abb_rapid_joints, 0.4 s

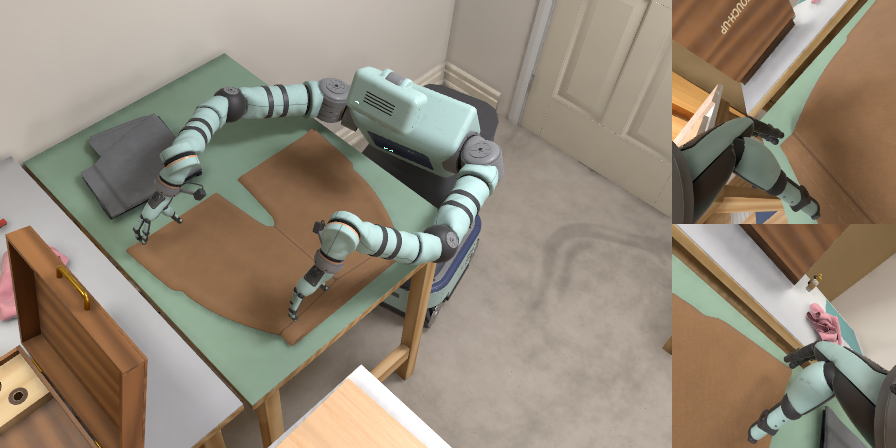R joints 129 68 -79 59 -131 92 -164, 790 -347 61, -3 2 -100, 93 -38 -3, 81, tips 13 -10 103, 18 89 104, 3 90 105. L joints 116 33 -32 60 85 -114 62, 774 69 66, -3 1 -100, -97 24 3, 81, tips 13 10 103, 18 -89 104, 3 -90 105. Torso joints 9. Base. Camera 1471 549 1392, -54 -32 -78, -52 85 1
T_ROB_R: MoveAbsJ [128.6,68.1,-79.1,59.3,-130.9,92.3,-164.5], vmax, fine, tool0;
T_ROB_R: g_MoveTo 80.6;
T_ROB_R: Set_thumb [12.6,-10.3,103.3];
T_ROB_R: Set_index [17.8,89.0,104.3];
T_ROB_R: Set_middle [3.4,89.6,105.3];
T_ROB_L: MoveAbsJ [115.8,32.8,-31.6,60.2,84.9,-114.1,61.7], vmax, fine, tool0;
T_ROB_L: g_MoveTo 80.6;
T_ROB_L: Set_thumb [12.7,10.3,103.3];
T_ROB_L: Set_index [17.8,-89.0,104.3];
T_ROB_L: Set_middle [3.4,-89.5,105.2];
Set_torso [8.6];
Set_base [0.0,0.0,0.0];

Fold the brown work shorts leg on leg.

T_ROB_R: MoveAbsJ [127.0,62.4,-78.8,47.3,-129.6,88.5,-168.1], vmax, fine, tool0;
T_ROB_L: MoveAbsJ [118.9,28.0,-32.6,46.0,77.7,-102.9,50.1], vmax, fine, tool0;
Set_base [-0.1,0.0,0.0];
